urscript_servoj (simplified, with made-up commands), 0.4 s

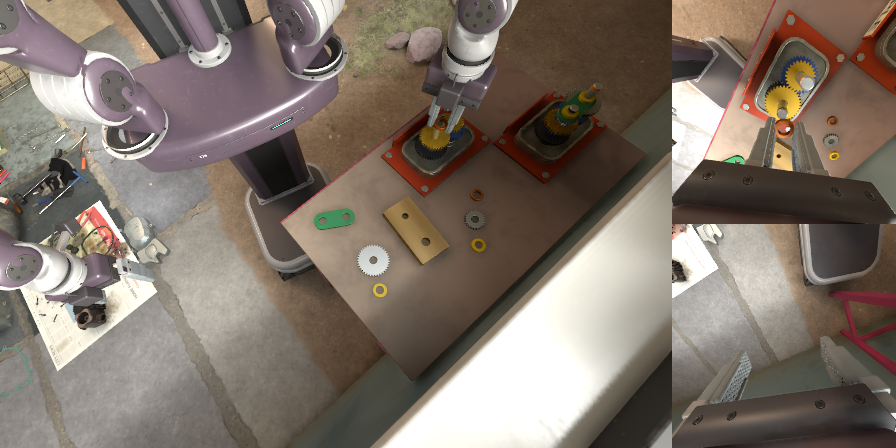R joints 38 11 39 114 0 16 -38, 284 -362 861, 0 0 -100, 0 100 0, 94. L joints 35 -5 34 115 2 36 -91, 292 347 965, 1 -1 -100, 81 59 0, 25. Torso joints 684. Base. Camera 567 42 1453, -34 7 -94, 42 91 -8
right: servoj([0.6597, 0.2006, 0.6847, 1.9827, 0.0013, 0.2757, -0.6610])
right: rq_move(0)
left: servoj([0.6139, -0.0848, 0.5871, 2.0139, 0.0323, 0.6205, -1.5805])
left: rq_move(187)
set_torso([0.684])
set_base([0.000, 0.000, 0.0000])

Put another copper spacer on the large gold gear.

right: servoj([0.6596, 0.2002, 0.6849, 1.9832, 0.0005, 0.2749, -0.6602])
left: servoj([0.6549, -0.0963, 0.5914, 2.0295, 0.0194, 0.6122, -1.6184])
left: rq_move(214)
set_base([0.000, 0.000, -0.0001])
